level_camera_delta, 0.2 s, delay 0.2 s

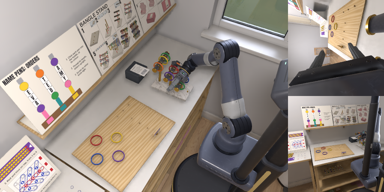R 154 1097 962, -65 44 -62, -2 81 59, 79. Base. Camera 2078, 0 77 64, 100 0 0

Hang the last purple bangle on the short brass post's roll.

R438521403522457517500 B500500500
